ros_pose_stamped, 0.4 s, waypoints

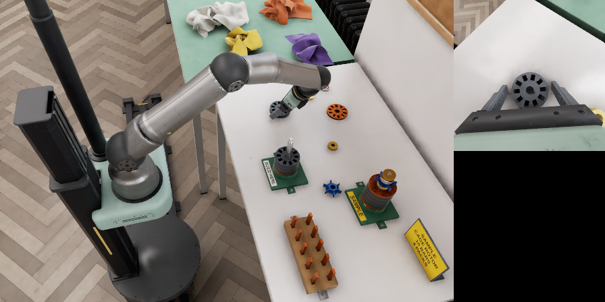R 581 177 18, -34 36 -86, 73 69 0, 92. Base. Camera 176 -701 976, 14 60 -79, 97 -23 0
pose: {position: {x: 0.5808, y: 0.1766, z: 0.0182}, orientation: {x: -0.383, y: -0.886, z: -0.103, w: 0.239}}
gripper: {position: 0.0916}
base: {forward: 0.0000, left: 0.0000, turn_left: 0.000}

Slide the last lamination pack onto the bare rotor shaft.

pose: {position: {x: 0.5810, y: 0.1765, z: 0.0184}, orientation: {x: -0.390, y: -0.884, z: -0.105, w: 0.237}}
gripper: {position: 0.0651}
base: {forward: 0.0000, left: 0.0004, turn_left: 0.000}
